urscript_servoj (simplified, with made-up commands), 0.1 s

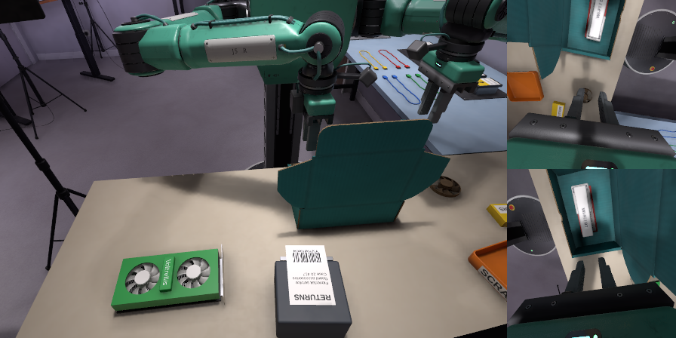R joints 98 26 -86 95 97 -96 -20, 586 -66 198, 0 1 -100, 100 0 0, 26. L joints 98 42 -80 102 -81 103 -27, 569 194 236, 0 0 -100, -100 -1 0, 26. Torso joints 600. Base. Camera 1067 -213 556, -74 4 -67, 7 100 -3
right: servoj([1.7042, 0.4495, -1.4937, 1.6557, 1.6996, -1.6826, -0.3510])
right: rq_move(195)
left: servoj([1.7152, 0.7264, -1.4031, 1.7815, -1.4101, 1.8045, -0.4733])
left: rq_move(194)
set_torso([0.600])
set_base([0.000, 0.000, 0.0000])

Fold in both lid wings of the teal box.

right: servoj([1.7394, 0.5260, -1.4720, 1.6518, 1.7328, -1.7327, -0.4225])
left: servoj([1.7691, 0.6418, -1.4768, 1.6080, -1.4050, 1.7754, -0.5650])
set_torso([0.599])
set_base([0.000, 0.000, -0.0002])
